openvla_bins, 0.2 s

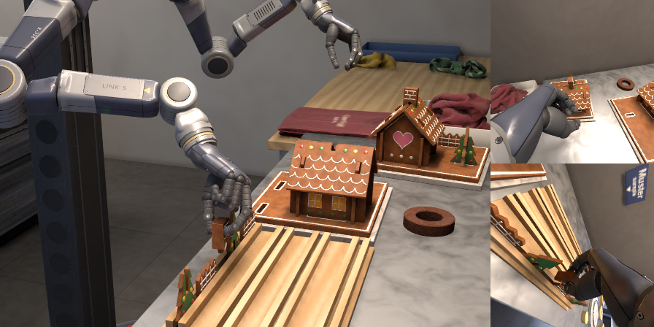R -40 106 1096, -17 97 -19, 95 10 -31, 16, tips 14 32 125, 22 62 124, 4 63 124, -10 40 66, -22 39 60. L 243 -250 1648, -7 98 -18, -99 -5 15, 12, tips 15 -33 124, 21 -60 125, 4 -61 125, -12 -61 121, -27 -63 109. Base. Camera 559, 0 -94 -33

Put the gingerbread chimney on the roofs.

131 110 126 128 128 128 4 128 128 128 128 128 128 128 128 128 128 128 128 128 128 128 128 128 128 128 128 128 33 128 128 128 128 128 128 128 128 128 128 128 128 128 128 128 128 128 128
